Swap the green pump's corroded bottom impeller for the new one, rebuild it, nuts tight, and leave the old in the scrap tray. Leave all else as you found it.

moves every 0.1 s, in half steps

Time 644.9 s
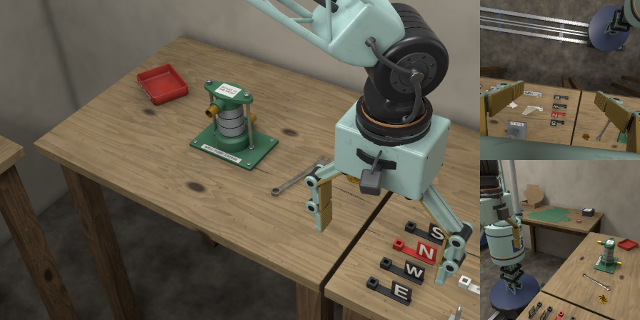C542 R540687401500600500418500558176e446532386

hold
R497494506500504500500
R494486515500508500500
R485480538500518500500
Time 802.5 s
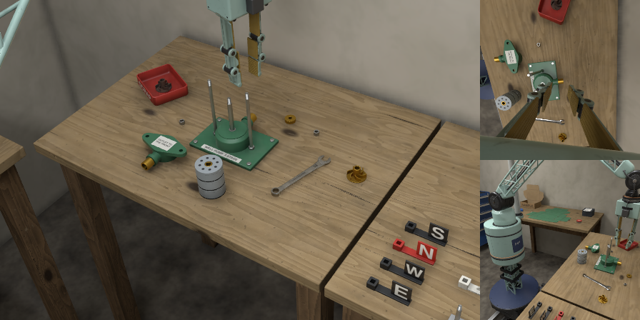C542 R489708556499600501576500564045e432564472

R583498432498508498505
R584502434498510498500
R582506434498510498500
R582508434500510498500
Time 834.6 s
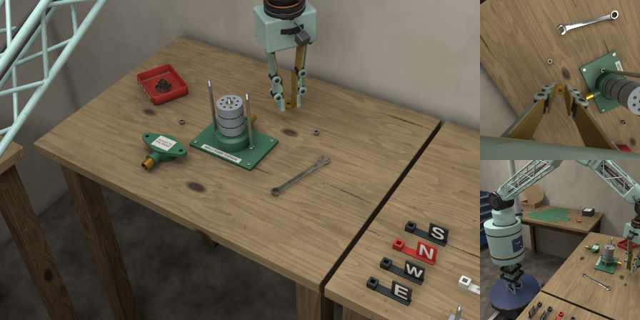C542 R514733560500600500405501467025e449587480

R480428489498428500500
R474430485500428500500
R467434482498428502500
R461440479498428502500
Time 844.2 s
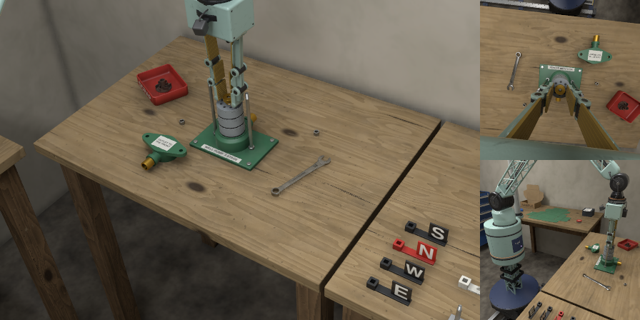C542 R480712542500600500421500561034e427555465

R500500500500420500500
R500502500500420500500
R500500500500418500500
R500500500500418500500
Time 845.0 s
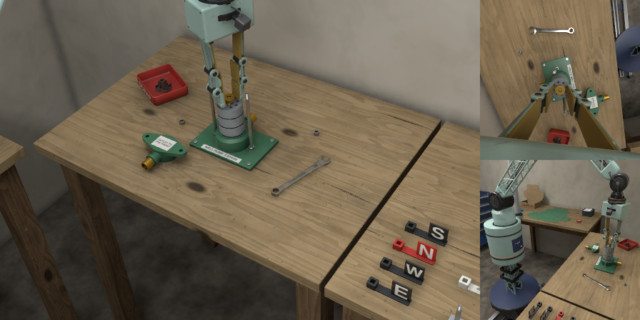C542 R480712542500600500420500440034e427555465

R500500500500420500500
R500500500500420500500
R500500500500420500500
R500500500500418500500
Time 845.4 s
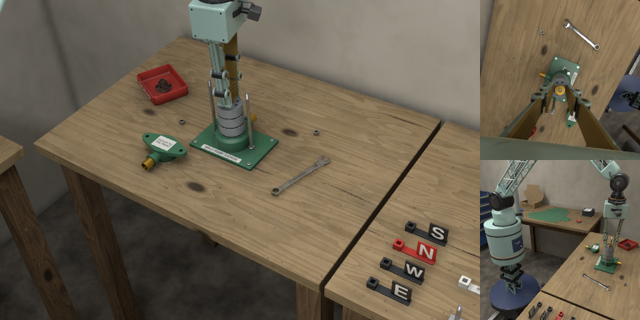C542 R480712542500600500469500405034e427555466

R500500500500418500500
R500500500500420500500
R500500500500420500500
R500500500500420500500
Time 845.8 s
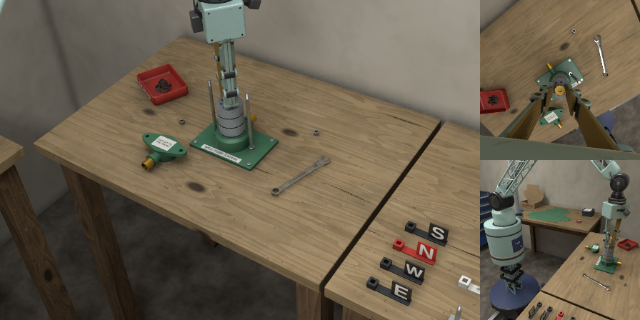C542 R480712542500600500530500405034e427555466

R500500500500424500500
R500500500500452500500
hold
hold
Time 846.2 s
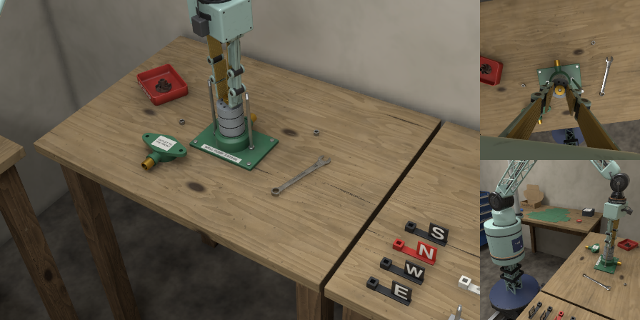C542 R480712542500600500562500422034e427555466

hold
R500500500502500500479
hold
R500500500500500500500
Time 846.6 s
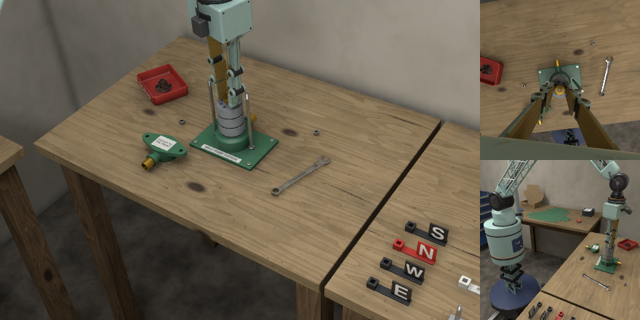C542 R480712542500600501562501422029e427554465

R500500500
hold
hold
R500500500500518500500
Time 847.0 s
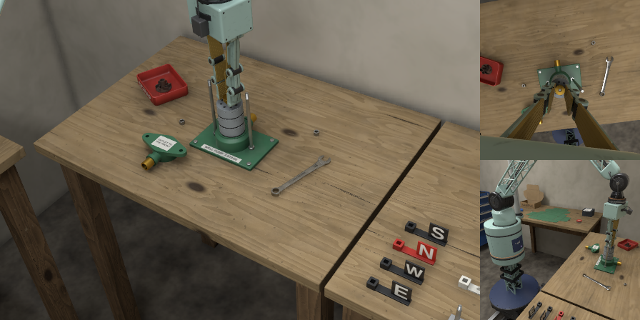C542 R480712542500600500561500421025e427555465

R500500500500552500500
R500500500500574500500
R500500500500580500500
R500500500500582500500
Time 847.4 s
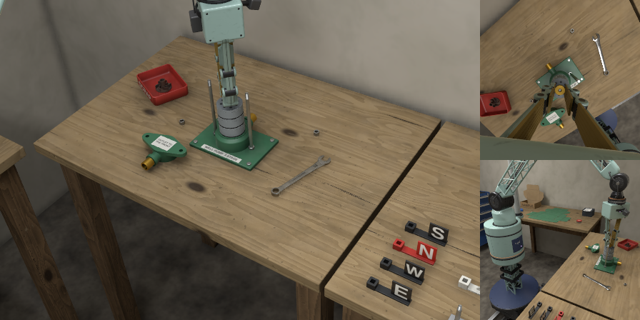C542 R480712542500600500511500401025e427554465

R500500500500582500500
R500500500500580500500
R500500500500582500500
R500500500500582500500
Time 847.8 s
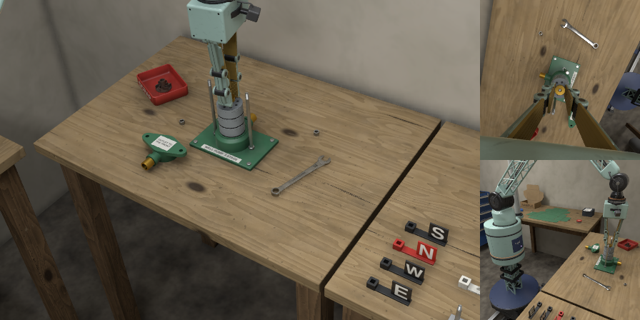C542 R480712542500600500451500413025e427554465

R500500500500580500500
R500500500500580500500
R500500500500582500500
R500500500500582500500
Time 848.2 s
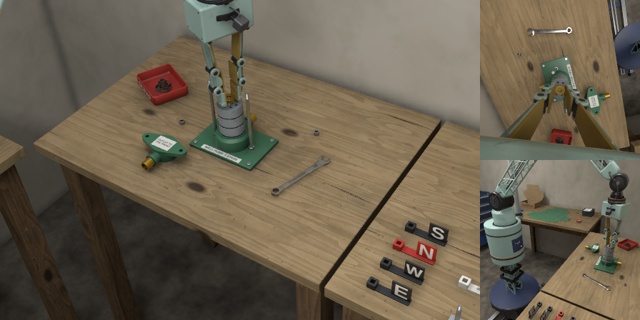C542 R480712542500600500410500457025e427554465

R500502502500582500500
R500502502500580500500
R500502502500580500500
R500502502500582500500
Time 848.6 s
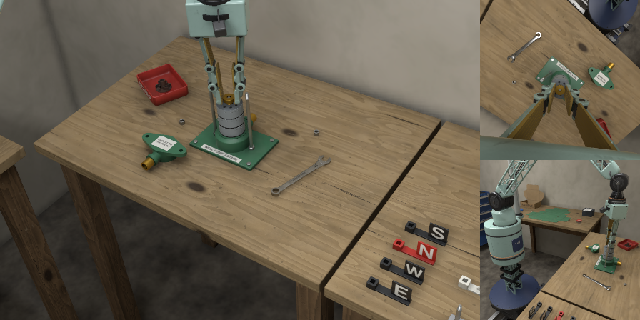C542 R480712542500600500401500516025e427555466

R502502500500582500500
R502502500500580500500
R502502502500580500500
R500502502500582500500
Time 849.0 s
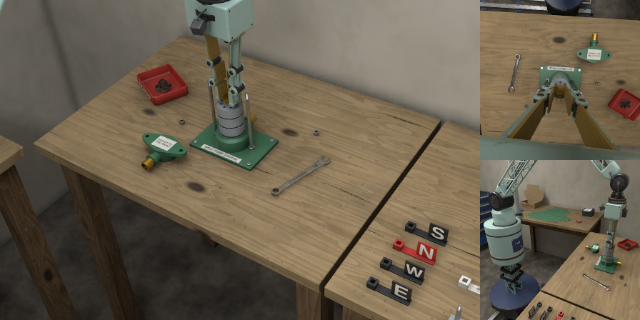C542 R480712542500600499429501570025e427555466

R500502502502582500500
R502502500502580500500
R502502500500580500500
R502502500500582500500
